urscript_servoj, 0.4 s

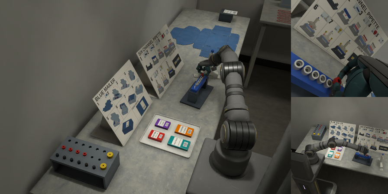R joints 69 61 -12 51 51 52 -79, 305 -565 126, 0 -6 -100, 93 -36 2, 4, tips 15 27 90, 15 49 91, 6 38 53. Torso joints 572. Base. Camera 104 736 991, 30 -72 -63, -92 -40 2
servoj([1.2093, 1.0665, -0.2106, 0.8817, 0.8879, 0.9045, -1.3854])
rq_move(243)
set_thumb([0.015, 0.027, 0.090])
set_index([0.015, 0.049, 0.091])
set_middle([0.006, 0.038, 0.053])
set_torso([0.572])
set_base([0.000, 0.000, 0.0000])

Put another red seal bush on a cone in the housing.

servoj([1.1436, 1.1615, -0.3123, 0.7118, 0.7669, 1.0040, -1.2055])
rq_move(255)
set_thumb([0.015, 0.032, 0.087])
set_index([0.016, 0.042, 0.088])
set_middle([0.006, 0.037, 0.054])
